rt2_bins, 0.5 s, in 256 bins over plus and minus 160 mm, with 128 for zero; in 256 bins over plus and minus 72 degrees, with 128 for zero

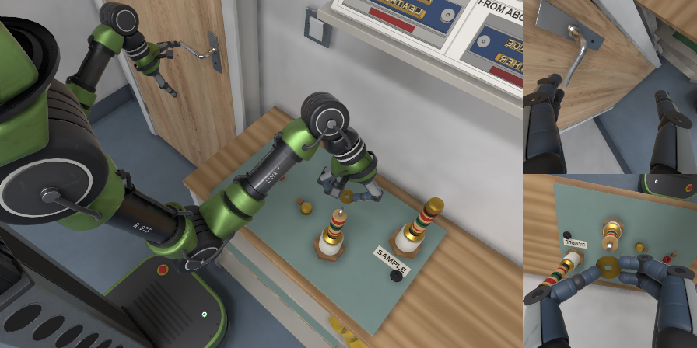R 497 -402 1074, 1 -5 -100, -25 97 -5, 22, tips 0 -21 129, 12 19 131, -12 18 131. L 530 258 1037, 64 10 -76, -61 -53 -59, 126, tips 0 75 145, 12 -74 147, -12 -74 147. Base. Camera 80 -552 1775, 39 39 -83, 68 -73 -2

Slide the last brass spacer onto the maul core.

0 117 125 110 128 128 128 240 128 128 128 128 128 128 128 128 128 128 128 128 128 128 128 0 128 128 128 128 128 128 128 128 128 128 128 128
